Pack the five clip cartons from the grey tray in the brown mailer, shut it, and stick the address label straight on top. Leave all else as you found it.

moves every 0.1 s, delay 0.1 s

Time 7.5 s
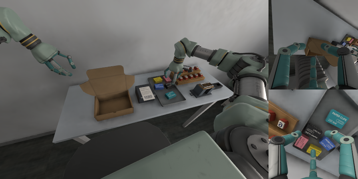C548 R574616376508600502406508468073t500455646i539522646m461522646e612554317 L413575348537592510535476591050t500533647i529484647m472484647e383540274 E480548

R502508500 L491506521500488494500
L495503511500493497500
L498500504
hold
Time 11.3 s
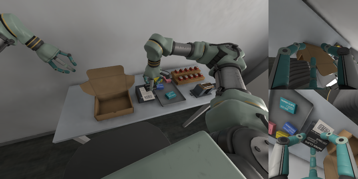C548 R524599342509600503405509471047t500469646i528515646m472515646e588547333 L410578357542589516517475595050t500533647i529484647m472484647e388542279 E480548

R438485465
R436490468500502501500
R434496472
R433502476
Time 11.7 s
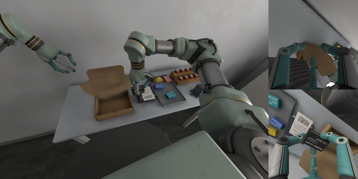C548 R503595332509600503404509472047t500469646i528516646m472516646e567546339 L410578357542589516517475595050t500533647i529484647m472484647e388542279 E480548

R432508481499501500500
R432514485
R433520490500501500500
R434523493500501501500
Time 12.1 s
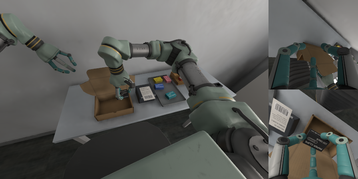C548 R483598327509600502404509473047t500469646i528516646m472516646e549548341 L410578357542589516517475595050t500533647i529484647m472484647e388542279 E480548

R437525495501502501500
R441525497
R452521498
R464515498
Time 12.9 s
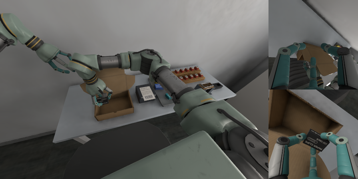C548 R455610325509600502404509475047t500469646i528516646m472516646e519556335 L410578357542589516517475595050t500533647i529484647m472484647e388542279 E480548

hold
hold
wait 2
R503499500
R504499500
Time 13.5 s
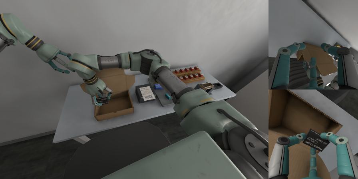C548 R455610325509600502404509475047t500469646i528516646m472516646e520556335 L410578357542589516517475595050t500533647i529484647m472484647e388542279 E480548

hold
hold
hold
R501510499500501500500
R501522499
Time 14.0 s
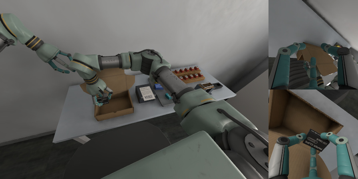C548 R456610325509600502404509475047t500469646i528516646m472516646e520556336 L410578357542589516517475595050t500533647i529484647m472484647e388542279 E480548

R501535499
R500539499
R501538499
R501533499
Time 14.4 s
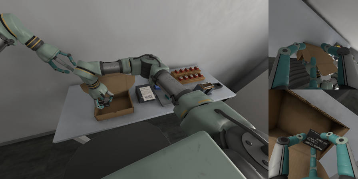C548 R456621325509600502403509476047t500469646i528516646m472516646e520565335 L410578357542589516517475595050t500533647i529484647m472484647e388542279 E480548

R501525499m512496496
R501517499
R502510499
hold
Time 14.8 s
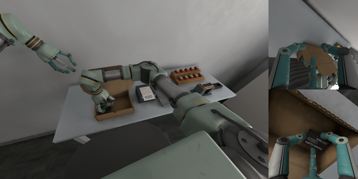C548 R456629325509600502403509476047t500469646i528516646m473516646e520569334 L410578357542589516517475595050t500533647i529484647m472484647e388542279 E480548

hold
Ri488496496
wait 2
Rt500503499i494498498m506497498
Rt500499500i500500501m501500500
Rt500498500i501501500m499501500
Rt500497500i502501500m498501500
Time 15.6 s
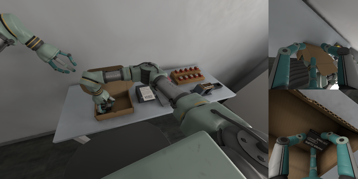C548 R456630325509600502403509476050t500468646i529516647m472517646e520570334 L410578357542589516517475595050t500533647i529484647m472484647e388542279 E480548

Rt500496500i503502500m497502500
Rt500492500i507504500m493504500
Rt500490500i508505500m491505500
hold
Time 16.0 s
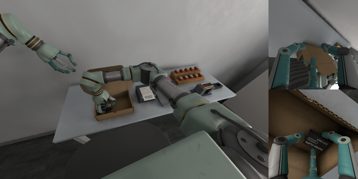C548 R456631325509600502403509476064t500460646i535520646m465520646e520570334 L410578357542589516517475595050t500533647i529484647m472484647e388542279 E480548

Rt500495501
hold
R501498499
R501497499
R501490499
R501480499
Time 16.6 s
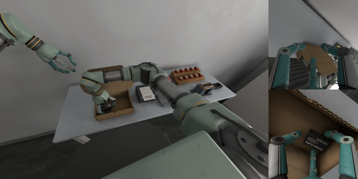C548 R456630325509600502403509476073t500455647i538522646m462522646e520570334 L410578357542589516517475595050t500533647i529484647m472484647e388542279 E480548

R502464500
R504449500
R517446501500496500500
R536454504499491501500
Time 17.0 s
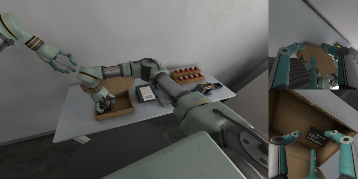C548 R456619325508600502403509476073t500455647i538522646m462523646e521560336 L410578357542589516517475595050t500533647i529484647m472484647e388542278 E480548

R555467506499486501500
R566477508499484501500
R570481508499483501500
R570484507499483500500
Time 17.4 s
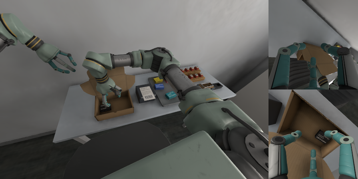C548 R473608328507600503408507462073t500455647i538522646m462523646e540553340 L410578357542589516517475595050t500533647i529484647m472484647e388542279 E480548

R570484508499482500500
R570486510499482500500
R569487515498482500500
R568490521498481500500
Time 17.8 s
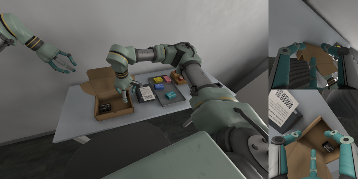C548 R495603331505600503417506444073t500455647i538522646m462523646e564549340 L410578357542589516517475595050t500533647i529484647m472484647e388542279 E480548

R565494527498481501500
R562498533499480501500
R557503540499480501500
R552506546499480501500
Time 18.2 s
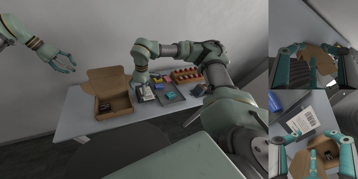C548 R514602338504600502430504429073t500455647i538522646m462523646e582547335 L410578357542589516517475595050t500533647i529484647m472484647e387542279 E480548

R547510551499480500500
R542513555500481500500
R538515557500481501500
R535517558500482501500
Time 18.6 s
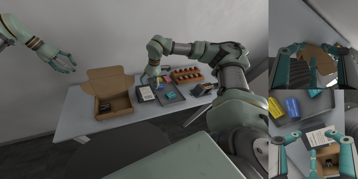C548 R530605355502600501447502415073t500455647i538522646m462523646e594547329 L410578357542589516517475595050t500533647i529484647m472484647e387542279 E480548

R534517559500482501500
R533517559500482501500
R532518557500482500500
R531520554500483500500
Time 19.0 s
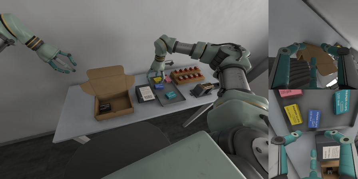C548 R541611374501600500465500406073t500455647i538522646m462523646e595548329 L410578357542589516517475595050t500533647i529484647m472484647e387542279 E480548

R525521545500486500500
R518522530501491500500
R509519516501495500500
hold
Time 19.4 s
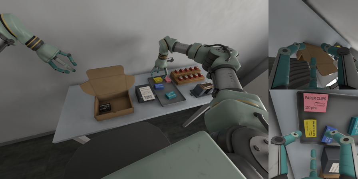C548 R551619391500600499482499402073t500455647i538522646m462523646e589552332 L410578357542589516517475595050t500533647i529484647m472484647e387542278 E480548

hold
hold
hold
hold
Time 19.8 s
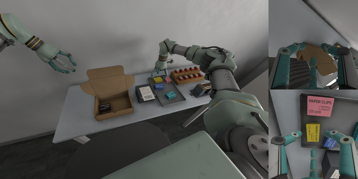C548 R551621392500600500483500401073t500455647i538522646m462523646e589553332 L410578357542589516517475595050t500533647i529484647m472484647e387542278 E480548

hold
R498498498
hold
hold
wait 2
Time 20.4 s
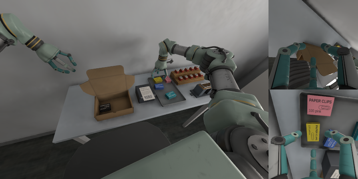C548 R551621392500600500483500401073t500455647i538522646m462523646e589553332 L410578357542589516517475595050t500533647i529484647m472484647e387542278 E480548

R499510498t500509499i493496500m507496500
R499521499500499500500t500512500i490494501m510494501
R499528498t500512500i490494500m510494500
R500526499t500501500i499499500m501499500
R500516499t500505499i494497498m506496498
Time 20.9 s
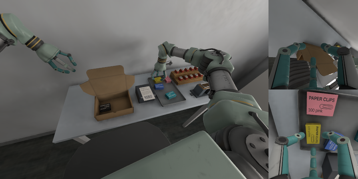C548 R551628392500600500484500401051t500467647i529517647m471517647e588557333 L410578357542589516517475595050t500533647i529484647m472484647e387542278 E480548

Rt500507498i491495497m509495497
Rt500509498i490494497m510494497
Rt500508498i490493497
Rt500509498i489493497m509495498
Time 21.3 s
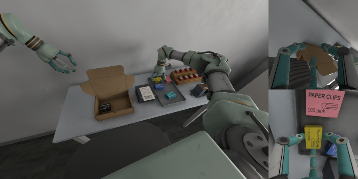C548 R551631392500600500484500401047t500468646i528516646m473515646e588558333 L410578357542589516517475595050t500533647i529484647m472484647e387542278 E480548

R500498498m509495497
R500487498
R499474497
R492459490
R484451481500501500500
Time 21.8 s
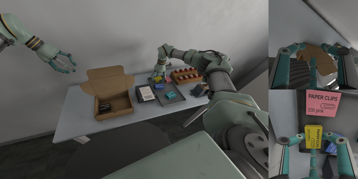C549 R550625391500600500484500401047t500469647i528516646m473515646e589555332 L410578357542589516517475595050t500533647i529484647m472484647e387542278 E480548

R474451468500502500500
R467455458
R462461451500502500500
R461466447i489492496m509495497
